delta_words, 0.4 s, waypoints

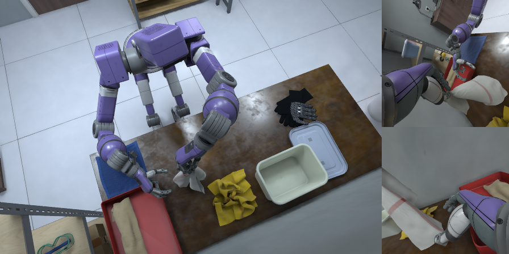R -106 1070 154, 86 50 13, 16 0 -99, 70, tips 15 4 124, 24 89 126, 6 89 125, -10 40 66. L -1 863 168, 16 87 -47, 98 -11 13, 0, tips 16 -43 122, 23 -57 125, 6 -55 124, -10 -43 56. Base. Camera 1200, 0 94 35, 100 0 0

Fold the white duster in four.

R right 32 down 18 away 4 tipaway 0 open 1t500500500i500500500m500500500r500500500 L right 0t501492497i499505498m500503499r500500500 B500500500
